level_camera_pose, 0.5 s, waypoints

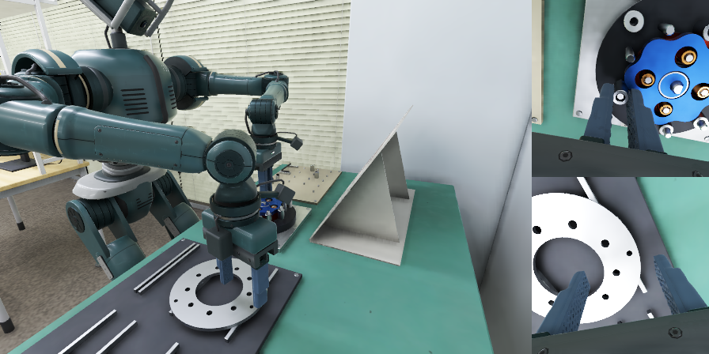R -46 310 351, 0 100 0, 74 0 -68, 65. L -9 301 707, 0 100 2, -46 2 -89, 15. Base. Camera 363, -1 35 94, 100 3 0
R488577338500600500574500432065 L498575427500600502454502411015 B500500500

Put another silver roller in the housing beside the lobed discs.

L498577427500600503453502412008
